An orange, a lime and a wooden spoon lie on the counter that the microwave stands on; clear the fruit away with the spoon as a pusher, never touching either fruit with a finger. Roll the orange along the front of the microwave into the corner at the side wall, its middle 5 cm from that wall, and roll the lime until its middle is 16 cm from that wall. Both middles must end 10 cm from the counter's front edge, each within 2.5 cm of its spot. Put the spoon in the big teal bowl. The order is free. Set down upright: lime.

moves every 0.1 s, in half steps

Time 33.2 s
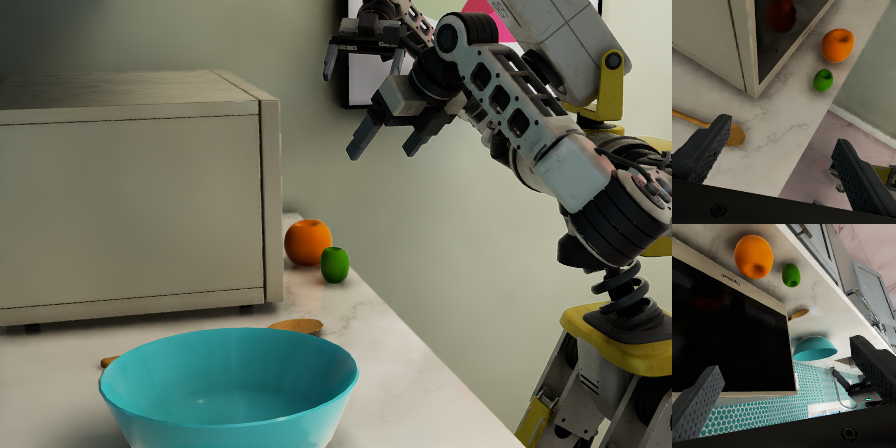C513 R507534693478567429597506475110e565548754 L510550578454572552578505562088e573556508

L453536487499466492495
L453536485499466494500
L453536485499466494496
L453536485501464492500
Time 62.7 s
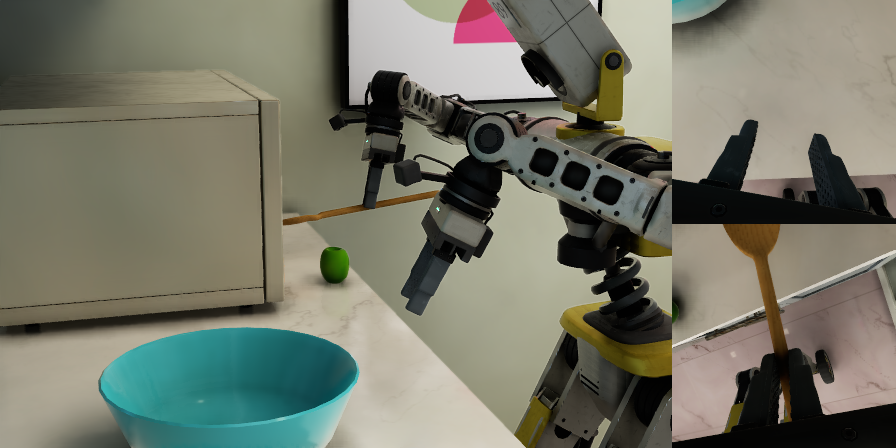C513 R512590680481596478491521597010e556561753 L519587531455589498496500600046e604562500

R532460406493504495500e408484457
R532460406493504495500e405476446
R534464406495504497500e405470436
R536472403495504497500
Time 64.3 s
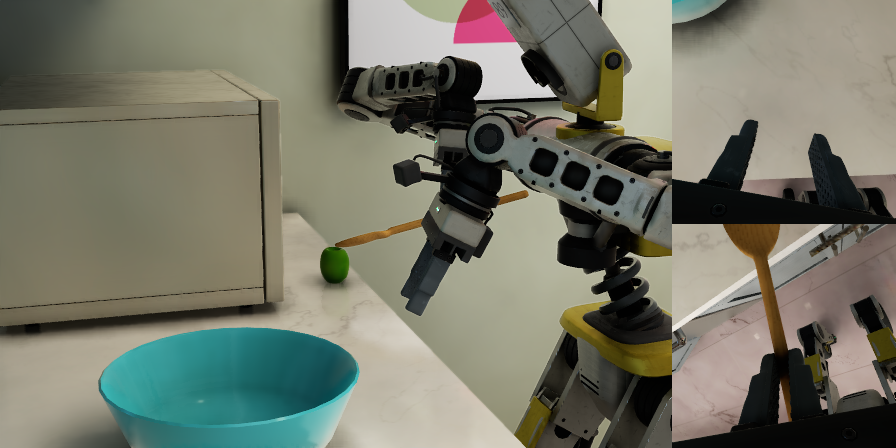C513 R539581621489596474503527596010e510541697 L519587531455589498496500600046e604562500

R500500500
hold
R500502500
R500510500
R498522502
R499538504
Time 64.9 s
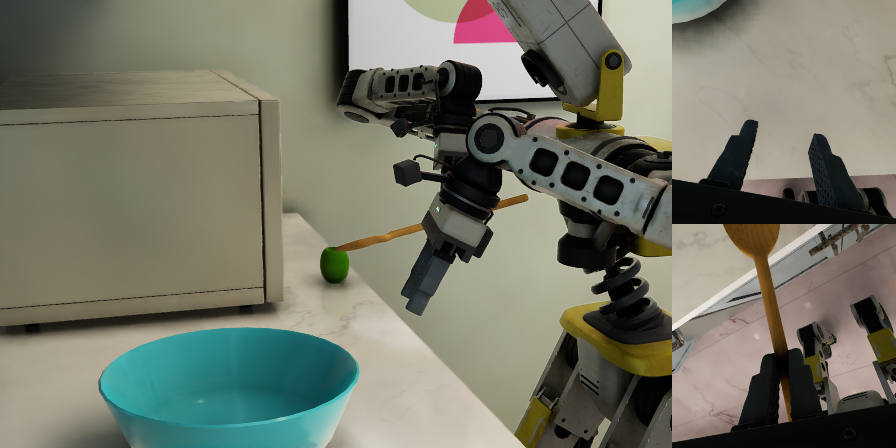C513 R539584621489596474503527596010e509542697 L519587531455589499496500600046e604562500

R497546507
R497548507
R495546507
R495540509
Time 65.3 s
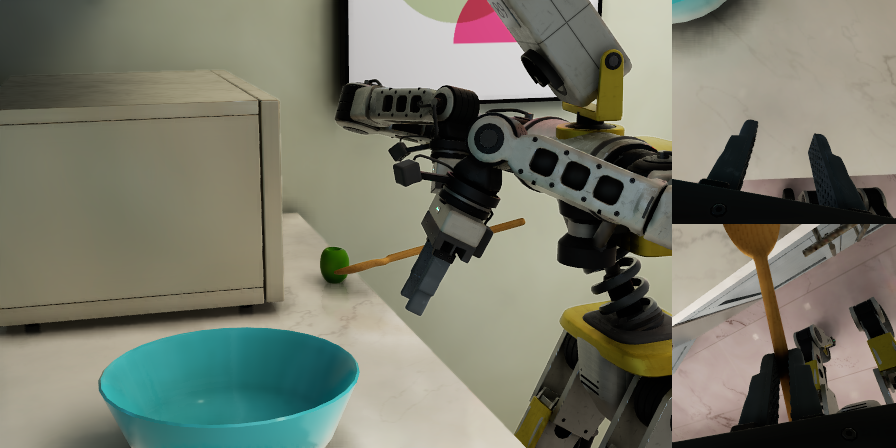C513 R538594622489596474503527596010e508548699 L519587531455589499496500600046e604562500

R496532511
R496522513
R494514513
R494508511
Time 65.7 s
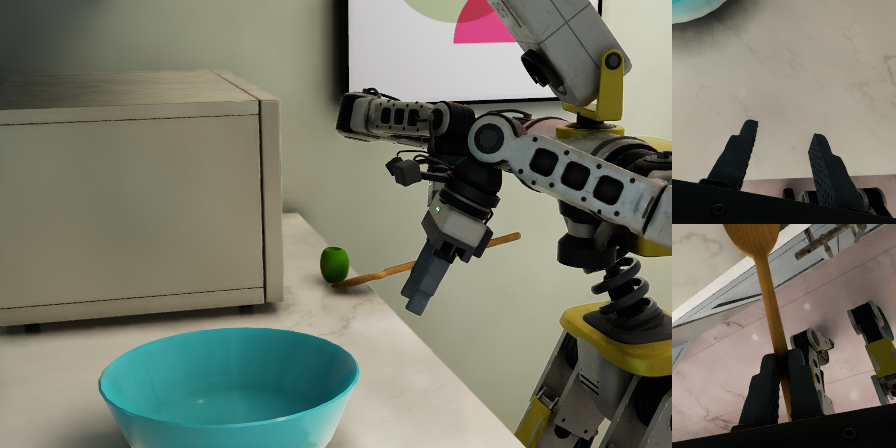C513 R537599625489596474503527596010e508552702 L519587531455589499496500600046e604562500

R494504511
R494502511
R496500511
R497500507
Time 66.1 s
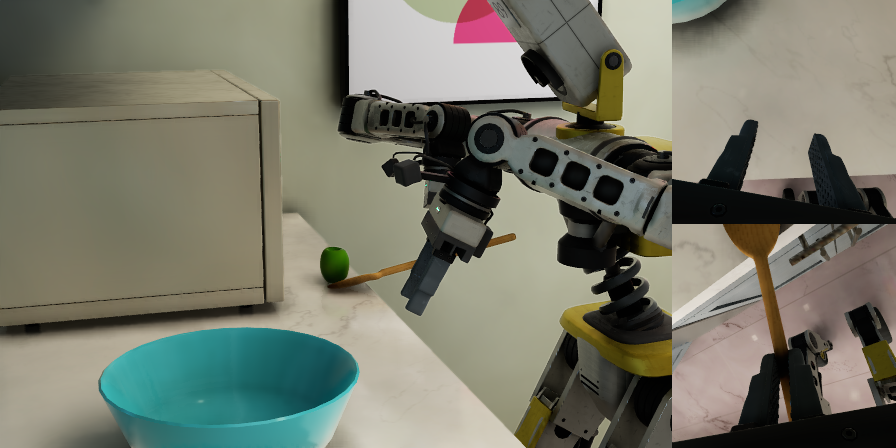C513 R536600627490596474503527596010e509553706 L519587531455589499496500600046e604562500

R497500505
hold
hold
hold
R500500502
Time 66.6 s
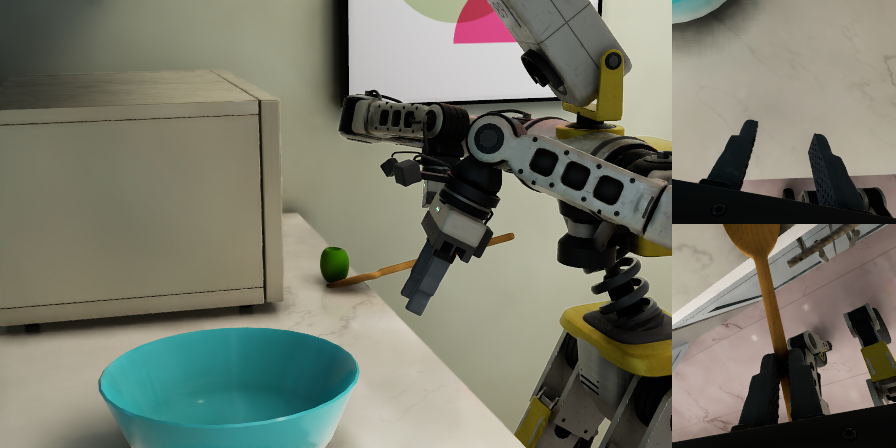C513 R535600627489596474503527596010e510553707 L519587531455589499496500600046e604562500

R499500504
R497502505
R497502505
R499502504
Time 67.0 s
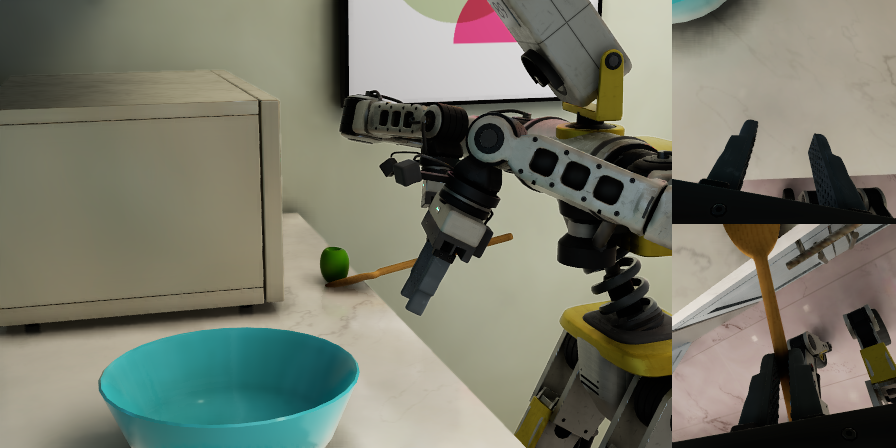C513 R535600628489596474503527596010e510554708 L519587531455589499496500600046e604562500

R499502504
R499500504
hold
hold
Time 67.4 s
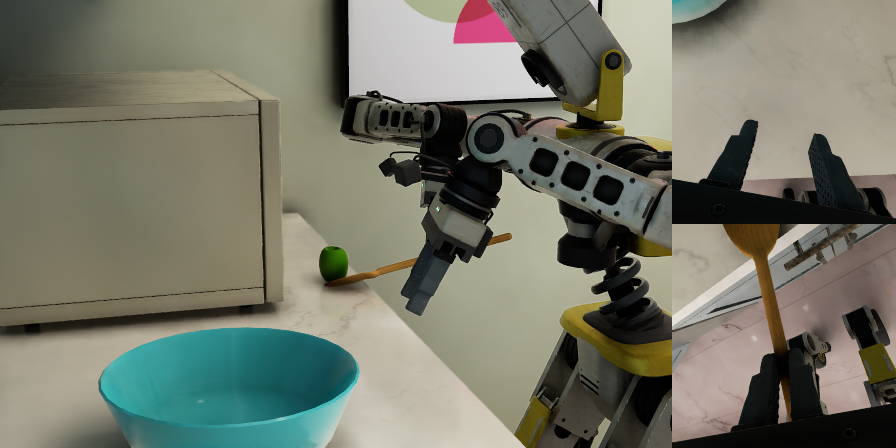C513 R534600629489596474503527596010e510554709 L519587531455589499496500600046e604562500

hold
R498502500500502500500
R498502502
R497500505502504500500
R495498509504506497500
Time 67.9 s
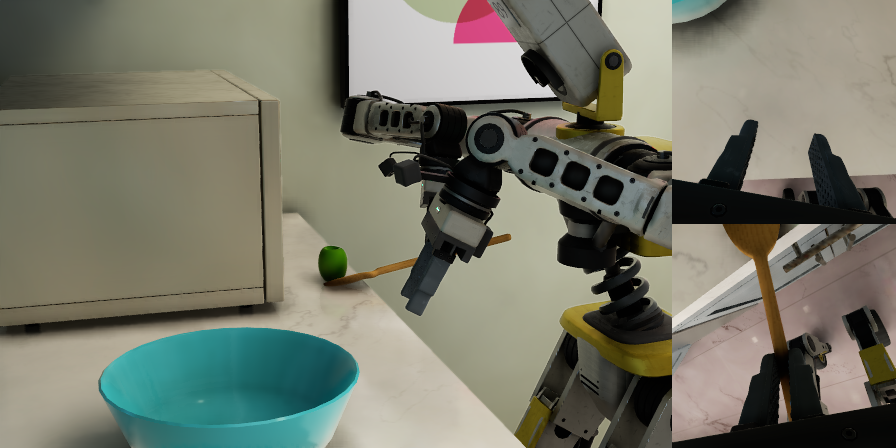C513 R534600630489596474504526596010e511554709 L519587531455589499496500600046e604562500

R492498511
R490498514502504498500
R488498516
R489498518500504498500
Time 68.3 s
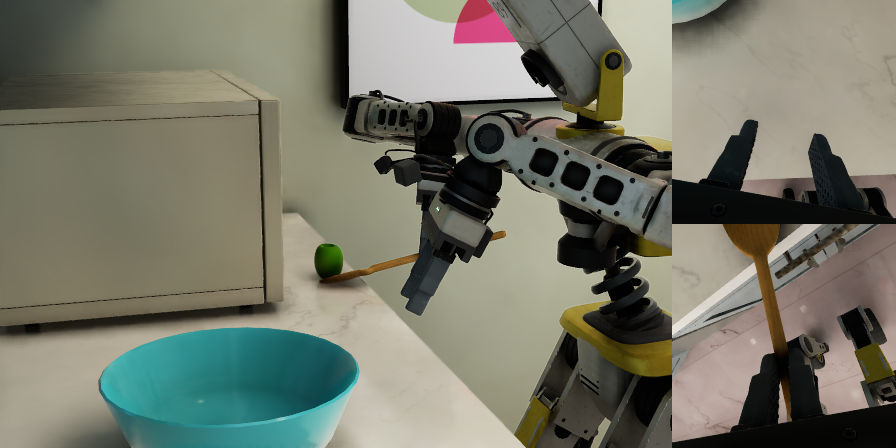C513 R532600632489596476507525597010e512554713 L519587531455589499496500600046e604562500

R489498520
R489498520500502498500
R489498520500502498500
R489498520500502498500
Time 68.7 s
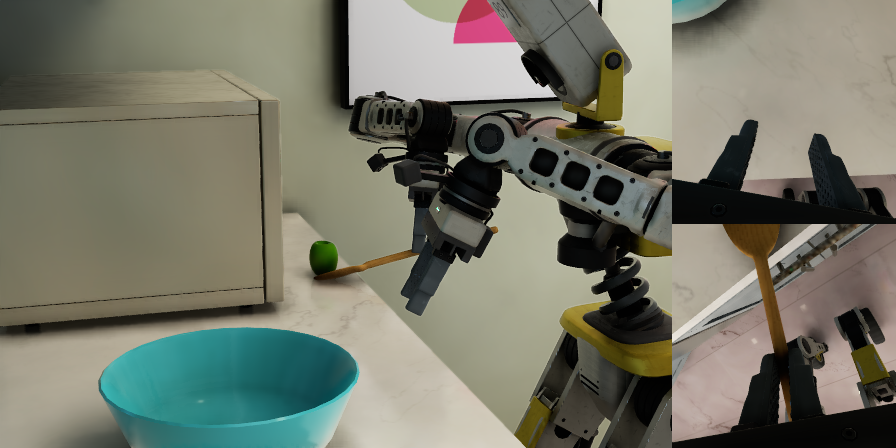C513 R529599637490596475509525596010e515555719 L519587531455589499496500600046e604562500

R489498520500502498500
R489498520
R487498520498502498500
R489498520
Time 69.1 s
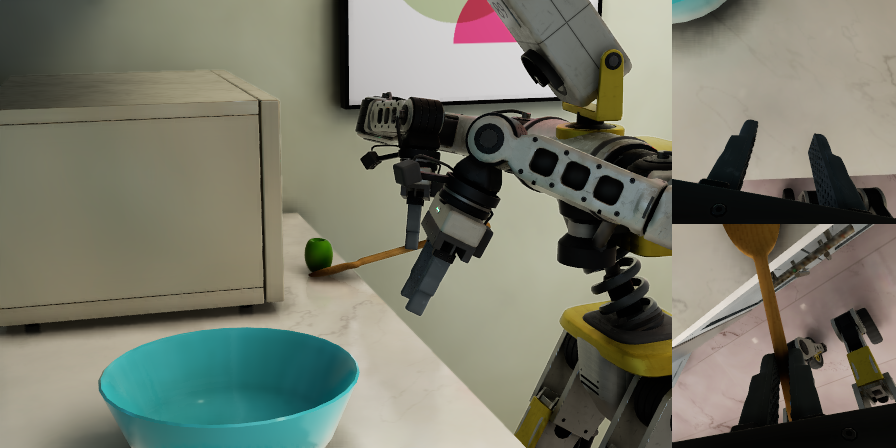C513 R527599641491596475511526596010e519557725 L519587531455589499496500600046e604562500

R491498518
R492498515500500498500
R494498511
R497500507
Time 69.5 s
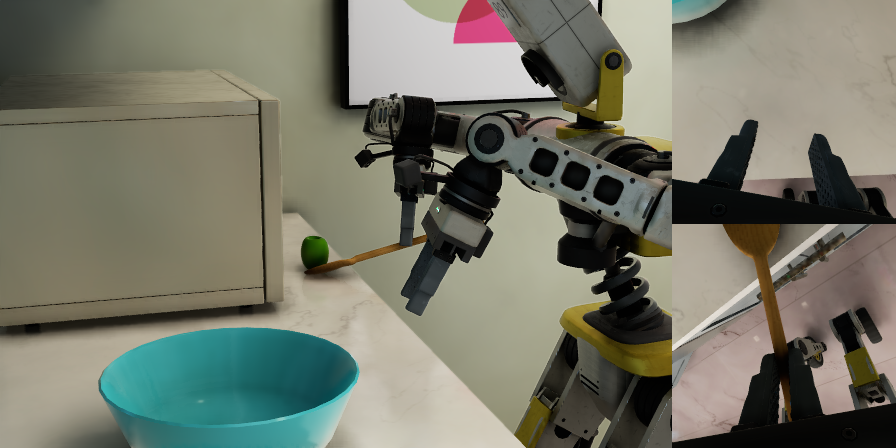C513 R525599644492596474511527596010e522557729 L519587531455589499496500600046e604562500

hold
hold
R498500502
R496500503500502500500
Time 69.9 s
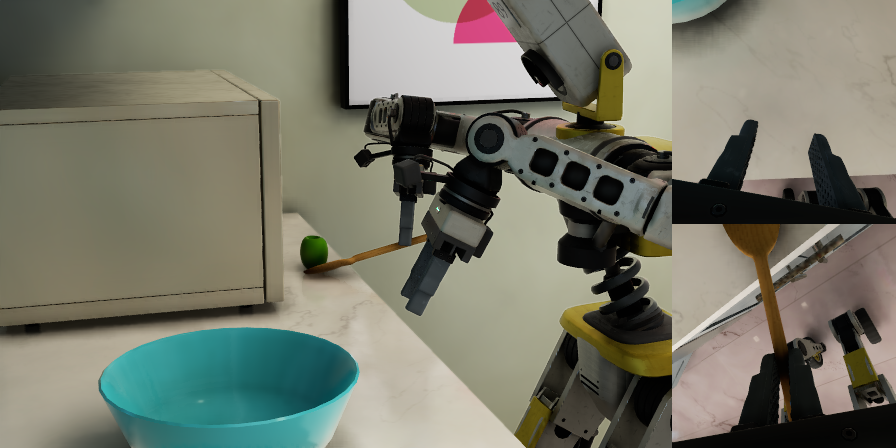C513 R525599645492596474511527596010e522558730 L519587531455589499496500600046e604562500

R495500505500506500500
R493502507500506500500
R492500513500506500500
R491500520
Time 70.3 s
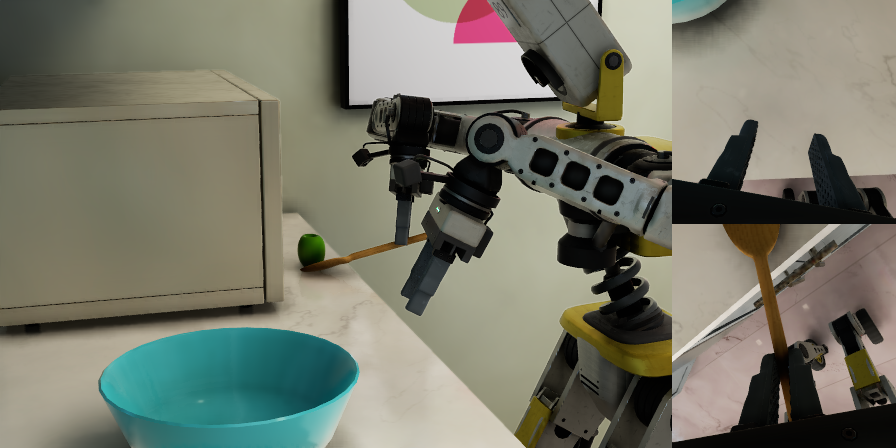C513 R523599647490596474515527595010e524558732 L519587531455589499496500600046e604562500

R490500526498502500500
R488500528496500501500
R488500530
R487500532496498501500
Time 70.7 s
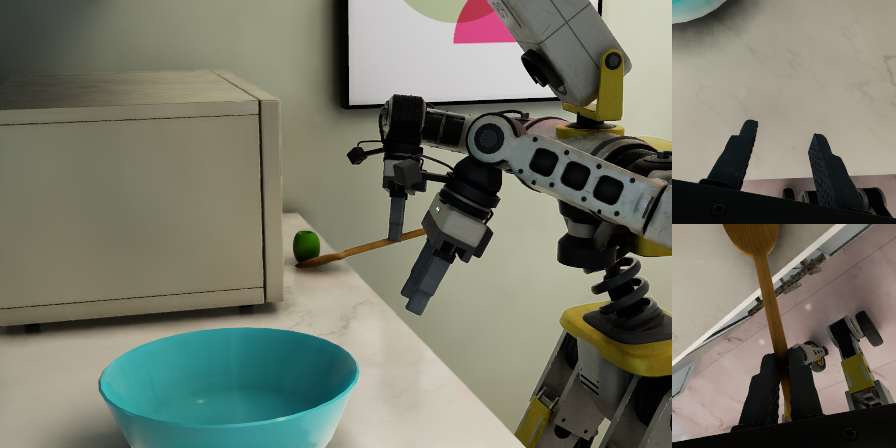C513 R521599653490595472515529594010e530559738 L519587531455589499496500600046e604562500

R487502534496496503500
R490504538494494503500
R490504540495492505500
R490506540495490505500
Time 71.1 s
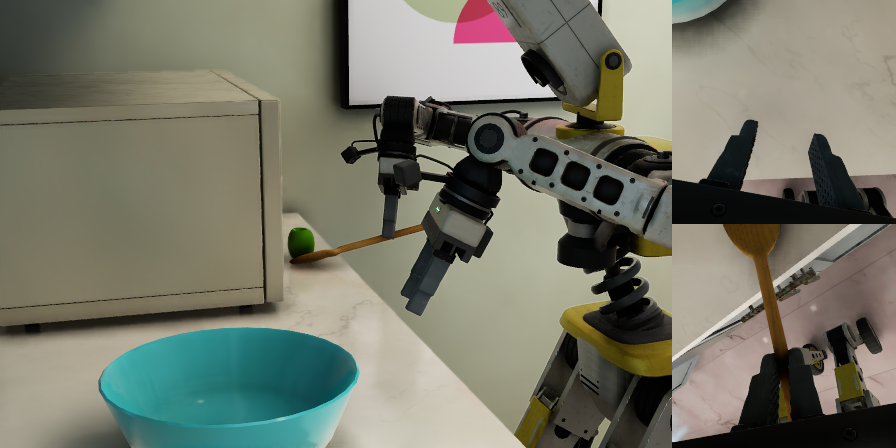C513 R518600661489594467509534594010e542561747 L519587531455589499496500600046e604562500

R490510542495488509500
R493514544496488511500
R495516545496488513500
R494516543498490512500
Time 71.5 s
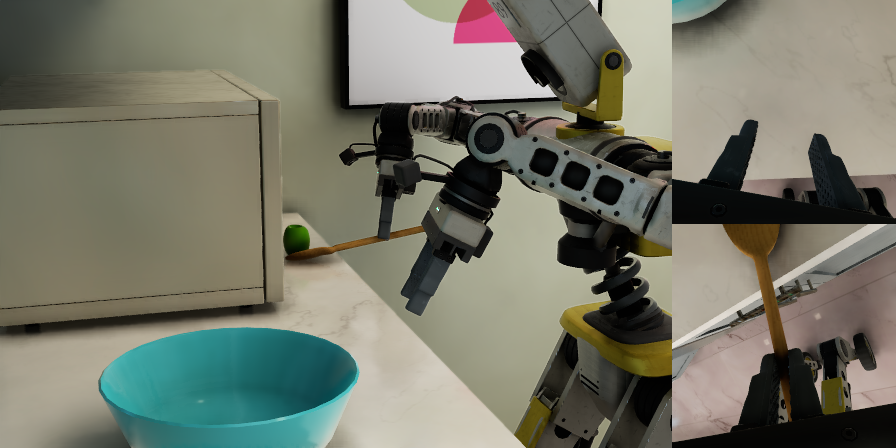C513 R517603671485592463498537593010e557562754 L519587531455589499496500600046e604562500

R492512538500492510500
R489508534503496506500
R489506532503498504500
R488504530503498504500
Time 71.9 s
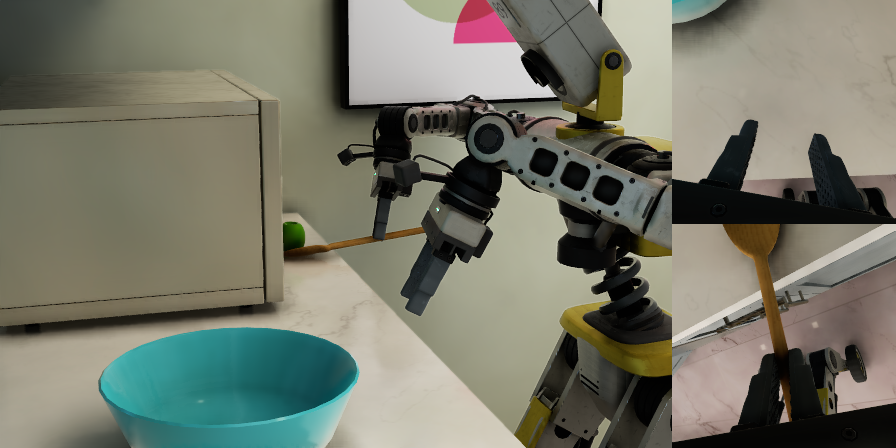C513 R515604678482591463493536593011e567561756 L519587531455589499496500600046e604562500

R490502528
R490500526e512504502
R491500524e512508502
R493500519
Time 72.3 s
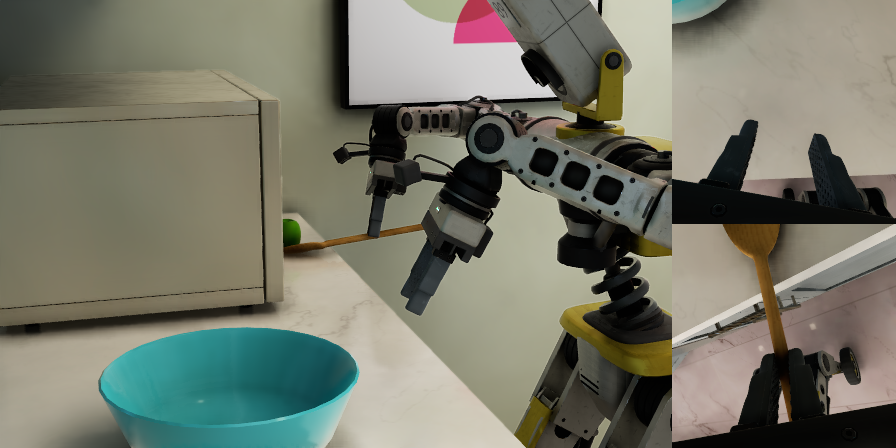C513 R513605684482591463492536593011e571562756 L519587531455589499496500600046e604562500

R494500513
R495500507
hold
R500500502
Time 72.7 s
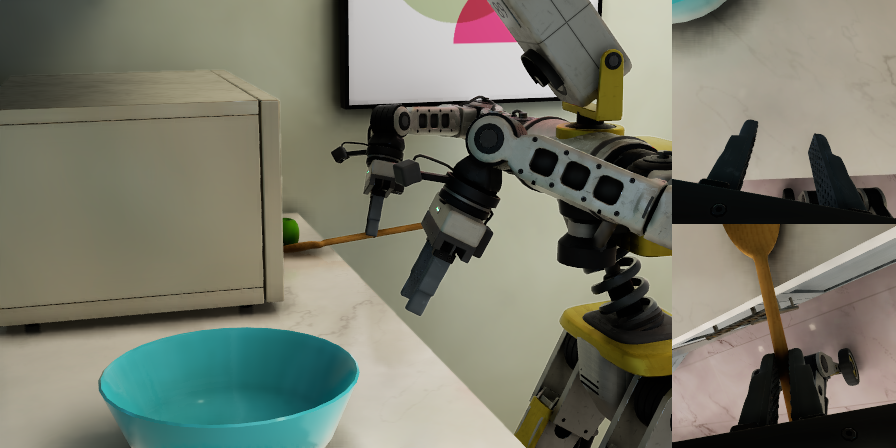C513 R512605685482591464492536593011e572562757 L519587531455589499496500600046e604562500

R500500500502500500500
R500500500
hold
hold
R500500502
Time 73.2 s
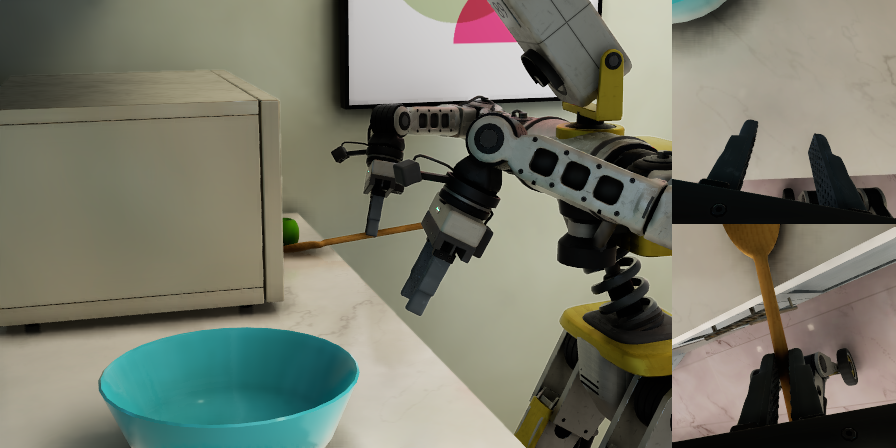C513 R512605685482592464492535593011e572562757 L519587531455589499496500600046e604562500

R499500506
R498500510
R496500515
R495500519
